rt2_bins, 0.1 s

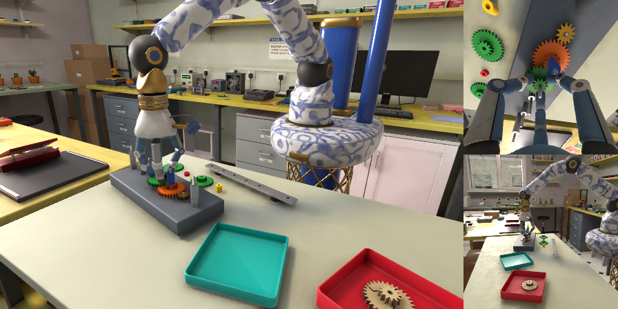R 580 -155 68, -1 0 -100, 97 -24 -1, 26, tips 0 -21 146, 17 9 146, -19 11 145. Camera 945 296 327, -77 -53 -36, -57 82 1

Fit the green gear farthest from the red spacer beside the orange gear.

0 128 128 128 128 128 128 203 128 128 128 128 128 128 128 128 128
